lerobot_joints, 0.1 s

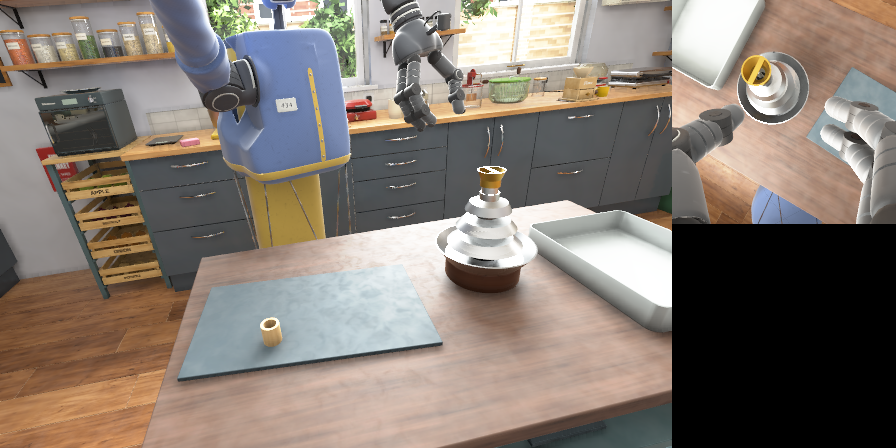R joints 131 21 -110 112 -63 10 -92, 749 51 1161, 39 15 -91, 12 -99 -12, 79, tips 0 -51 177, 15 50 178, -15 50 178. Torso joints 623. Base. Camera 1309 -488 1275, -81 41 -42, 48 87 -8
{"j1.pos": 131.0, "j2.pos": 21.1, "j3.pos": -109.9, "j4.pos": 112.2, "j5.pos": -62.7, "j6.pos": 10.1, "j7.pos": -92.0, "grip.pos": 52, "thumb_x.pos": 0.0, "thumb_y.pos": -51.3, "thumb_z.pos": 177.1, "index_x.pos": 15.2, "index_y.pos": 49.9, "index_z.pos": 178.4, "middle_x.pos": -15.2, "middle_y.pos": 50.4, "middle_z.pos": 177.9, "t1.pos": 623.4, "forward.pos": 0.0, "left.pos": 0.0, "turn_left.pos": 0.0}

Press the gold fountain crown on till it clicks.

{"j1.pos": 131.3, "j2.pos": 22.0, "j3.pos": -109.6, "j4.pos": 113.6, "j5.pos": -62.3, "j6.pos": 9.0, "j7.pos": -91.8, "grip.pos": 52, "thumb_x.pos": 0.0, "thumb_y.pos": -51.7, "thumb_z.pos": 177.1, "index_x.pos": 15.2, "index_y.pos": 50.3, "index_z.pos": 178.4, "middle_x.pos": -15.2, "middle_y.pos": 50.5, "middle_z.pos": 177.7, "t1.pos": 623.4, "forward.pos": -0.1, "left.pos": -0.1, "turn_left.pos": 0.0}
